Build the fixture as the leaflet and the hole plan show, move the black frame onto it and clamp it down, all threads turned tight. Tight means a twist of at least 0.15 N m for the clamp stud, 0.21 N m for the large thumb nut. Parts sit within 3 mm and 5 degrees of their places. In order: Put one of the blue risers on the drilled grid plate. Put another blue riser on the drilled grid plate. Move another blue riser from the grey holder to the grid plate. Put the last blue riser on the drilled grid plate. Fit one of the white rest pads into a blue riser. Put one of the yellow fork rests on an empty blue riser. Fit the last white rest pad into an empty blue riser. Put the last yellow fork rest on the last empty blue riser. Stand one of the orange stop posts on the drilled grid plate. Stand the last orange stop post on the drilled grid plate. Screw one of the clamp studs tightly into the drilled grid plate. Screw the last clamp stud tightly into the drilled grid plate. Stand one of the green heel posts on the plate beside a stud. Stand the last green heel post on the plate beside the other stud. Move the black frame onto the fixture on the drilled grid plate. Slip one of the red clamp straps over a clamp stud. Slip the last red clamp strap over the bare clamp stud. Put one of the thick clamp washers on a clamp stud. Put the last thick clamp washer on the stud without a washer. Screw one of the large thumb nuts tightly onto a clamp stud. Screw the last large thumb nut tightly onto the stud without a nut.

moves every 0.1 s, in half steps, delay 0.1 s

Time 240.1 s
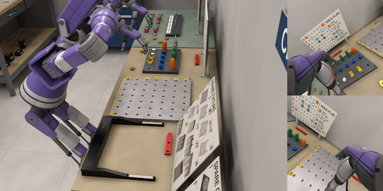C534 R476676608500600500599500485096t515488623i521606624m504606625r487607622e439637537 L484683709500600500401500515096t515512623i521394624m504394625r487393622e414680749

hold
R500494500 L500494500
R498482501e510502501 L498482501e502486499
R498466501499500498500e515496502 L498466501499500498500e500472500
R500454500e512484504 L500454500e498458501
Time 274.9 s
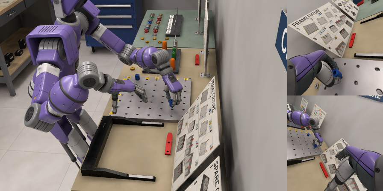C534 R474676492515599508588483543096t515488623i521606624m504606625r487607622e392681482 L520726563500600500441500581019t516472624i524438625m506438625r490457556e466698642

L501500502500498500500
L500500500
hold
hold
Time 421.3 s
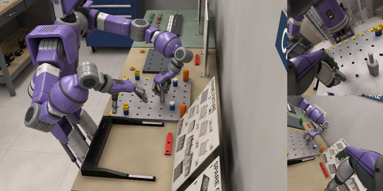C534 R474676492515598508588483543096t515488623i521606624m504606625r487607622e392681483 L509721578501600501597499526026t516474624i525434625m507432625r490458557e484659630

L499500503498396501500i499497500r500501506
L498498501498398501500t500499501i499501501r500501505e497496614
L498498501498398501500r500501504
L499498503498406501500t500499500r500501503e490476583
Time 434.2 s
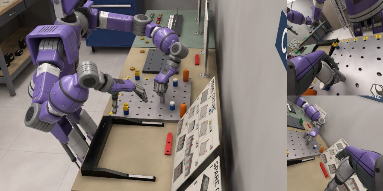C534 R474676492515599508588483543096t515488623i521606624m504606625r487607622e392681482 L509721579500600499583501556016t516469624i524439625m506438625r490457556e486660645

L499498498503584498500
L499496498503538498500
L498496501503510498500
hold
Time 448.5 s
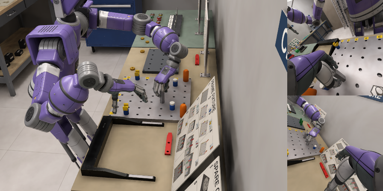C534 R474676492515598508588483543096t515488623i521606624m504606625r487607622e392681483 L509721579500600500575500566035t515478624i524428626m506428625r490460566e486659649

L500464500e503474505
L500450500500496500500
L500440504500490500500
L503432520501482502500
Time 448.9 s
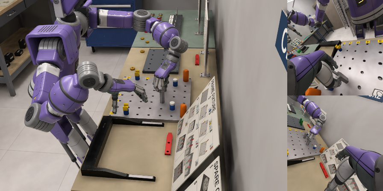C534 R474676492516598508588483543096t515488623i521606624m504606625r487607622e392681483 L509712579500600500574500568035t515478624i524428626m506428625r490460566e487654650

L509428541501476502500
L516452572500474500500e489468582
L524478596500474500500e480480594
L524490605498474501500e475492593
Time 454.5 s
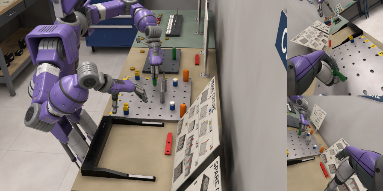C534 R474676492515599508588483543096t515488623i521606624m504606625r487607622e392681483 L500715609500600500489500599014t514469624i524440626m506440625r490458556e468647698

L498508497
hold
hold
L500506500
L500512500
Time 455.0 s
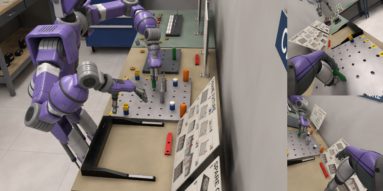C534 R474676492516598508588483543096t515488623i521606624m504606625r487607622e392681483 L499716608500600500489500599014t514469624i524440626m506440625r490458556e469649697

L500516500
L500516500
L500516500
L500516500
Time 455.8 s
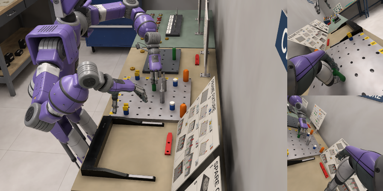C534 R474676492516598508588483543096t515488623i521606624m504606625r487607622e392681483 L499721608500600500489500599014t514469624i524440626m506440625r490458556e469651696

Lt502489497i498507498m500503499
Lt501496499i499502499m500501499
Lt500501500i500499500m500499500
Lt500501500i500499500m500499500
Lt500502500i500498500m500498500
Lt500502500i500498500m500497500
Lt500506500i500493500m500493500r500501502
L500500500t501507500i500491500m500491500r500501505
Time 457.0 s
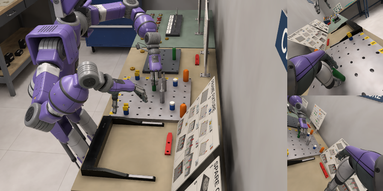C534 R474676492516598508588483543096t515488623i521606624m504606625r487607622e392681483 L499722608500600500489500599035t515478624i524428626m506429625r490460562e470651696

hold
hold
L500496500
L500482500
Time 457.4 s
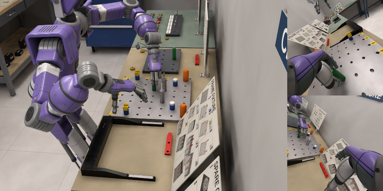C534 R474676492516598508588483543096t515488623i521606624m504606625r487607622e392681483 L499722608500600500489500599035t515478624i524428626m506429625r490460566e470651696

L500466500
L500454500500498500500
L502452508500496500500e493474511
L515460536500492500500e479476527
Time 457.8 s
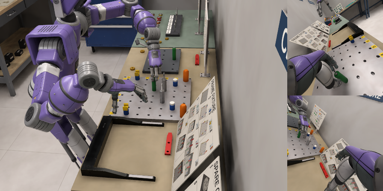C534 R474676492516598508588483543096t515488623i521606624m504606625r487607622e392681483 L499714608500600500488500599035t515478624i524428626m506429625r490460566e469649697

L527474568500488500500
L535478589500486500500
L538480596500484500500
L537482599501484502500
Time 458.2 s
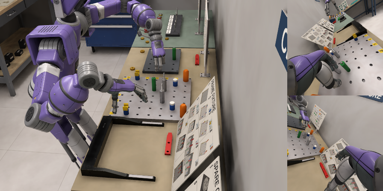C534 R474676492516598508588483543096t515488623i521606624m504606625r487607622e392681483 L505708624500600500479500598035t515478624i524428626m506429625r490460566e462646705

L538484596501484502500
L539488598500484500500e462494526
L539492598500484500500e467492523
L540494600502484499500
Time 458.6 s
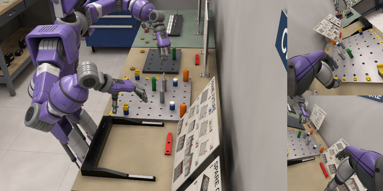C534 R474676492516598508588483543096t515488623i521606624m504606625r487607622e392681483 L513704645500600499467501594035t515478624i524428626m506429625r490460566e452645713

L538500601503484501500
L539500598500484500500
L539510598500484500500
L539512598502484499500
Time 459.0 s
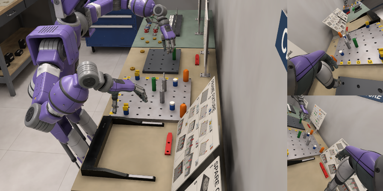C534 R474676492516598508588483543096t515488623i521606624m504606625r487607622e392681482 L522704667500600499456501590035t515478624i524428626m506429625r490460566e446646716

L539514598503484501500
L539514598502484499500e512500493
L535516589502484499500
L526524566502486499500
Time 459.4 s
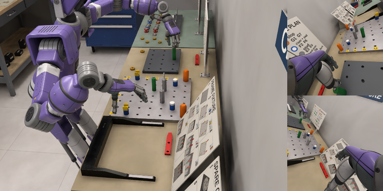C534 R474676492516598508588483543096t515488623i521606624m504606625r487607622e392681483 L530707688500600500446501584035t515478624i524428626m506429625r490460566e447647716

L514536538501490502500
L507522515
hold
hold
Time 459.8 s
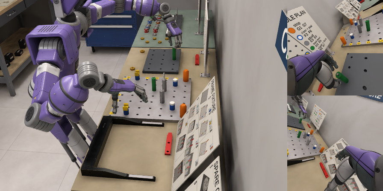C534 R474676492515598508588483543096t515488623i521606624m504606625r487607622e392681483 L533712696499600500441500580035t515478624i524428626m506429625r490460566e450649714

L499500498
L500504500t500497500i500504499m500502500
L502518499t500495500i500506499m500504500
L503532498i500506500
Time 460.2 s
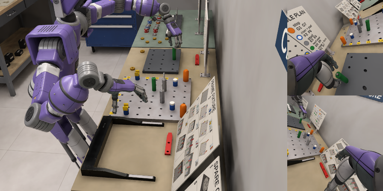C534 R474676492516598508588483543096t515488623i521606624m504606625r487607622e392681483 L533713696500600500441500580033t515477624i524430625m506429625r490460566e450649714

L502538499t500496500m500504500
L500536500t500496500i500504500m500504500
L500524500t500496500i500505500m500504500
Lt500496500i500505500m500504500
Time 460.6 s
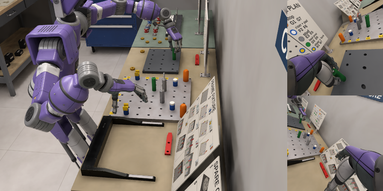C534 R474676492515598508588483543096t515488623i521606624m504606625r487607622e392681483 L533721695499600500441500580022t515472624i524436625m506435625r490460566e451652713

Lt500496500i500505500m500504500
Lt500501500i499500500m500504500
Lm500504501
Lt500498499i499502499m501500500
Lt501490498i500506499m500501499r500500499
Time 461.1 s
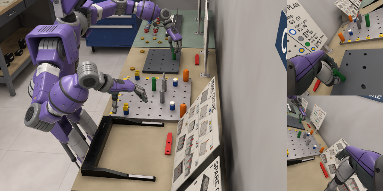C534 R474676492516598508588483543096t515488623i521606624m504606625r487607622e392681483 L533721695500600500441500580018t515472625i524438626m506439625r490460566e452652713

Lt501486497i500507498m500502498r500500497
L500494500t501488497m500504498
L500486500i498507498r500500497
L500472500r500500497
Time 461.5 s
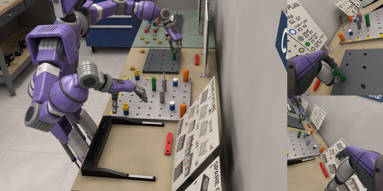C534 R474676492515598508588483543096t515488623i521606624m504606625r487607622e392681483 L533721695500600500441500580015t515468624i525439626m506439625r490460563e451652713

L499458498
L498444497500502500500i499508498m499505498r500500497
L493438485500506500500t502488497m499506498r500499497
L485444453500508500500t502486496i498509497m500506497e483476510
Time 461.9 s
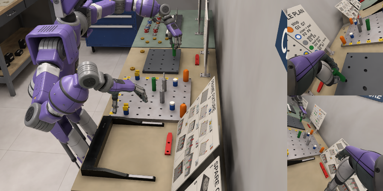C534 R474676492516598508588483543096t515488623i521606624m504606625r487607622e392681483 L533712695500600500441500581015t515469624i524439626m506439625r490460560e450649714

L475456421500510500500i498509497r500499498e483478510
L469462407500512500500r500499498
L467464403500512500500
L468466402498512501500
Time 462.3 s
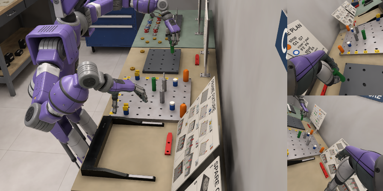C534 R474676492516598508588483543096t515488623i521606624m504606625r487607622e392681483 L528702680500600501447500585014t515469624i524440626m507439625r490458557e446645716

L468466402498512501500r500499499
L468470402498512501500
L466472399500512500500e519486489
L465478402500512500500e524484485
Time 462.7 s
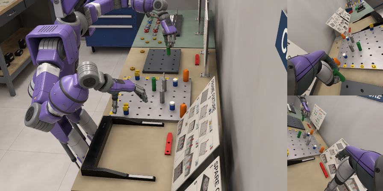C534 R474676492515599508588483543096t515488623i521606624m504606625r487607622e392681483 L521695659500600500455500589014t515469624i524440626m507439625r490457556e448644715

L466482399498512501500e529488482
L466492399498512501500e535492476
L466496399500512500500e539492472
L466502399500510500500e541490468
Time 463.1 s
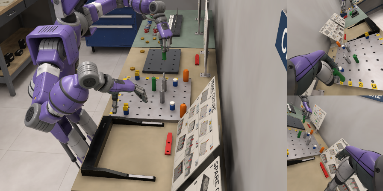C534 R474676492515599508588483543096t515488623i521606624m504606625r487607622e392681482 L514691637500600500463500593014t515469624i524440626m507439625r490457556e454641711

L464512400498510501500e546492460
L466514399497512499500
L466518399500512500500t503486496m499505498
L466522399500512500500
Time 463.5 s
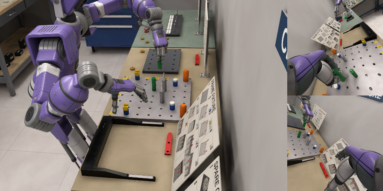C534 R474676492515599508588483543096t515488623i521606624m504606625r487607622e392681483 L506693615500600500471500596014t515469624i524440626m507439625r490457556e465639702

L468524402497510499500e549498435
L467524403497512499500
L466530406500512500500
L473552425500512500500
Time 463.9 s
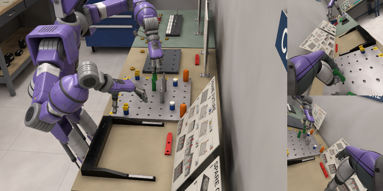C534 R474676492515599508588483543096t515488623i521606624m504606625r487607622e392681483 L499698593500600500479500598014t515469624i524440626m506440624r490457556e476639687

L482574448500512500500
L493574476497508499500e513536471
L498560497499506498500
L499534503
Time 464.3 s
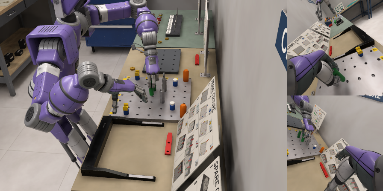C534 R474676492515599508588483543096t515488623i521606624m504606625r487607622e392681483 L495712581499600500487500599014t516469624i524440626m506440624r490457556e482646676

L500510500
hold
hold
L497506502
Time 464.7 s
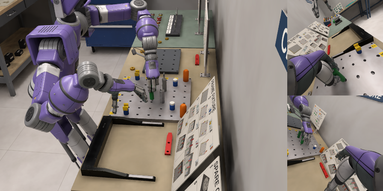C534 R474676492516598508588483543096t515488623i521606624m504606625r487607622e392681483 L495716581500600500489500599014t516469624i524440626m506440624r490457556e482648675

L494510501
L496514500i498510497m500504499
L499516498
L503518501
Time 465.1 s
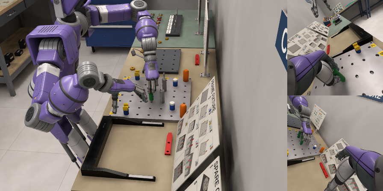C534 R474676492516598508588483543096t515488623i521606624m504606625r487607622e392681483 L494718581500600500489500599014t516469624i524440626m506440625r490457556e482649675

L503516501
L503510501
hold
hold
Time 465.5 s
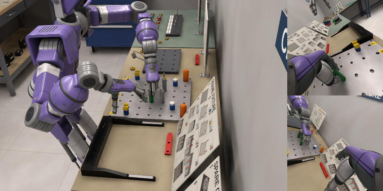C534 R474676492516598508588483543096t515488623i521606624m504606625r487607622e392681483 L495721581500600500489500599014t515469624i524440626m506440625r490457556e482651675

hold
Rr500498500
Ri501500500m501500500r500480501
Ri502500500m502500500r501448487
Rr502437457
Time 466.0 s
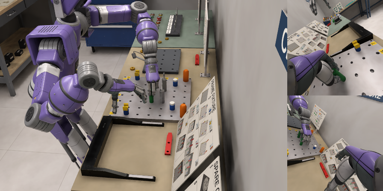C534 R474676492515598508588483543096t515488623i522606624m504606625r487595623e392681483 L495721581500600500489500599014t515469624i524440626m506440625r490457556e482651675

Ri502500500r502456447
Rr502484459
Rr501498485
Rr500500494
